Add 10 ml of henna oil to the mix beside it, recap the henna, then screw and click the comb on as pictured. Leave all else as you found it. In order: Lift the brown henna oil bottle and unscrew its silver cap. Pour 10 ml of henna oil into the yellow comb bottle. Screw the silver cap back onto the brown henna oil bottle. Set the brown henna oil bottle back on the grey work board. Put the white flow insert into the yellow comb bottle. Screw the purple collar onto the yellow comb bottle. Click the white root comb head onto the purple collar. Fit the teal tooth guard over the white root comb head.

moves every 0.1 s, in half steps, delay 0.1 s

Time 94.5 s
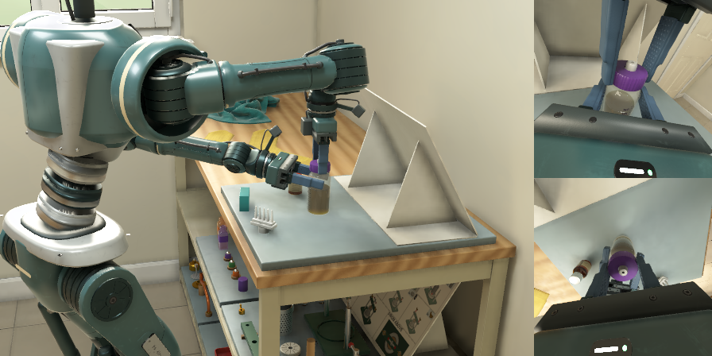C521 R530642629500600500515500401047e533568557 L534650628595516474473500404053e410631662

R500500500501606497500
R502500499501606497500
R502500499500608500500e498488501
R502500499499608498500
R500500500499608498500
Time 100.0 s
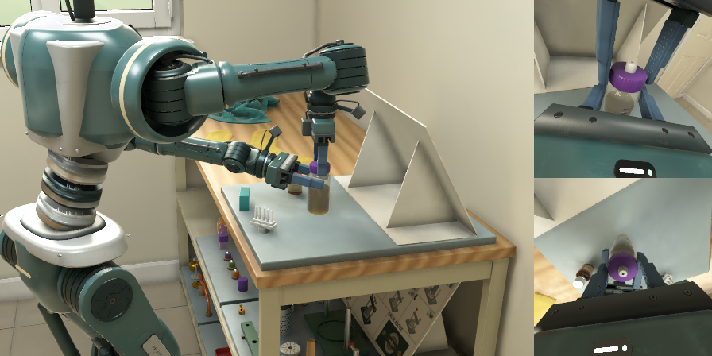C521 R530642629500600500506500400056e533569557 L534650628595516474473500404053e410631663

R500500500500394500500
R500500500500394500500
R500500500501400502500
R500500500499418503500
R500500500498440501488
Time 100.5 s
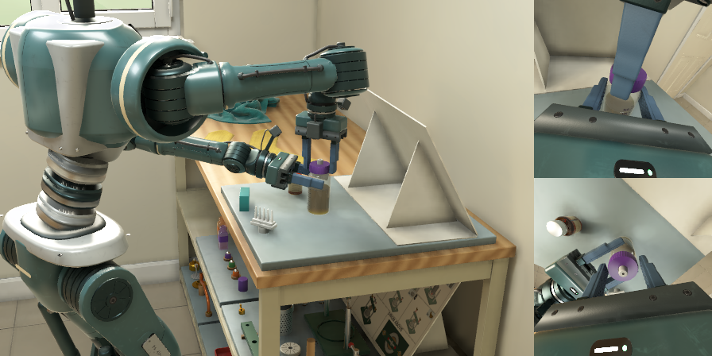C521 R530642629500600500591500460056e534570556 L534650628595516474473500404053e410631662

R501500502500466500500
R500500500
hold
R500500500500512500500
R500500500499550498500e498488501
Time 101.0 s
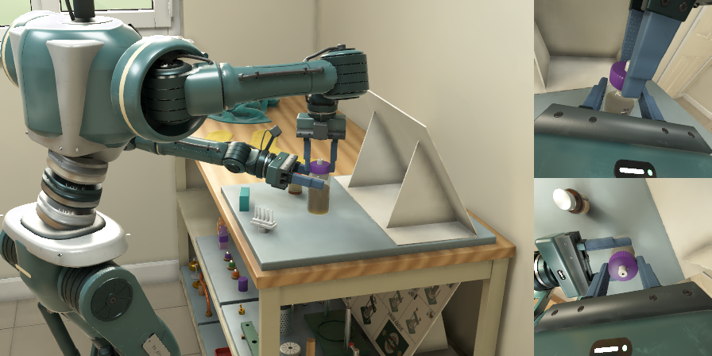C521 R530642629500600500599500487047e534571556 L534650628595516474473501404053e410631662

R500500500501588497500
R500500500501604497500
R500502500499608498500
R500502500500608500500
R500502500501608497500e499494503
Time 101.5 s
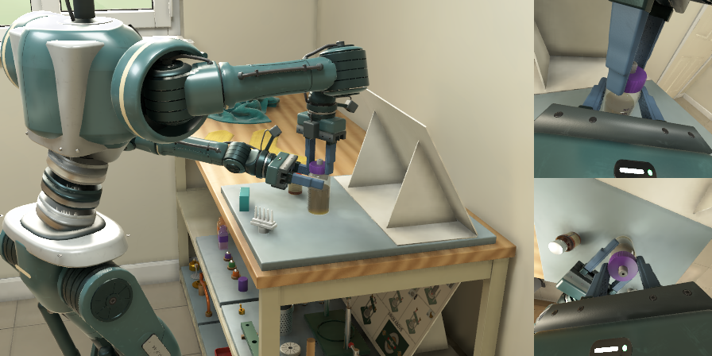C521 R530643629500600500570500429047e533569557 L534650628595516474473500404053e410631663

R502502499499608498500
R502502499499606498500
R502502499499606498500e498492501
R502502499499608498500
R500502500499608498500
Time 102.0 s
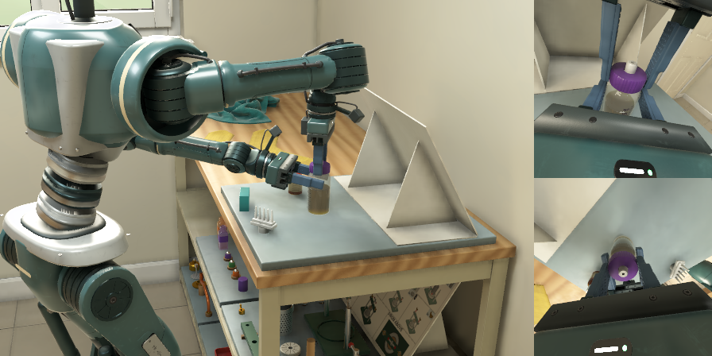C521 R530643629500600500467500406047e533568557 L534650628595516474473500404053e410631663

R500502500499608498500e498488504
R500502500499608498500
R500500500499608498500
R499500498499608498500
R500500500500608500500
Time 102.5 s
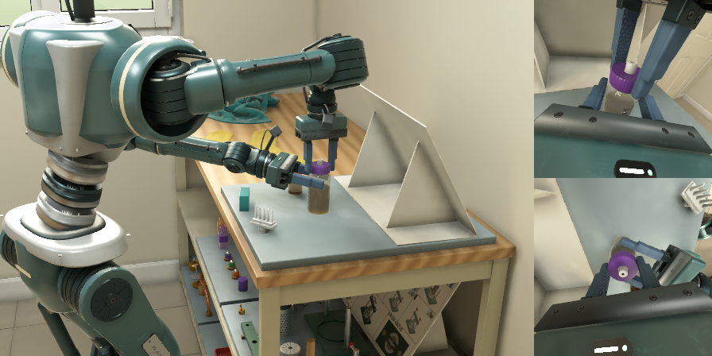C521 R530643629500600501402500478047e533566558 L534650628595516474473500404053e410631663

R500500500498606501500e497490506
R500500500498608501500
R500500500499608498500
R500500500499608498500
R500500500500606500500e497490506
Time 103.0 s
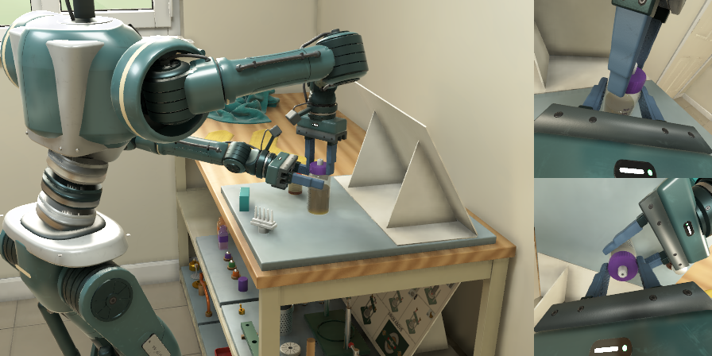C521 R530643629500600500431500572047e532564558 L534650628595516473473500404053e410631663

R500500500500608500500
R500500500500608500500
R500500500500602500500
R500500500500584500500e496486505
R500500500500562500500
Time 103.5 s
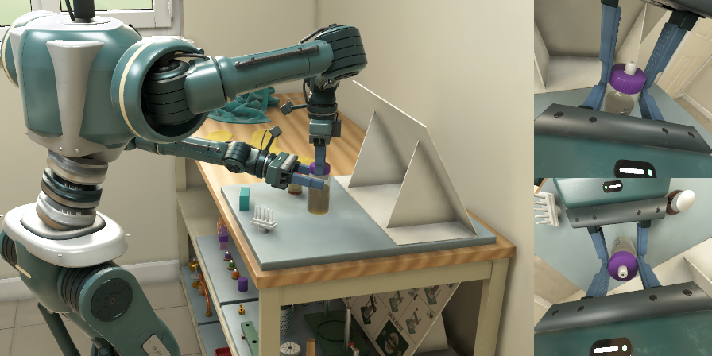C521 R530643629500600500523500597047e532561559 L534650628595516474473500404053e410631663

R500500500499538498500
hold
hold
hold
hold
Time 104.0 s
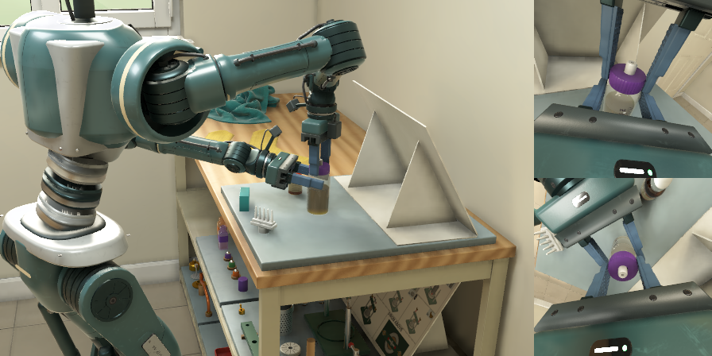C521 R530643629500600500549500587047e531560560 L534650628595516472472500404054e411630663

hold
R502500499500534500500
R502500499500564500500
R500500500502574499500
R500500500501572497500
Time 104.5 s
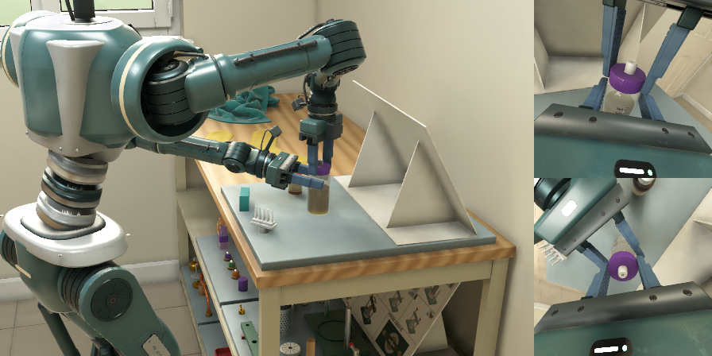C521 R530643629499600500567501574047e531559560 L534650628595516472472500404053e411630663

R501500502499564498500
R501500502500548500500
R500500500500526500500
R500500500502512499500
hold
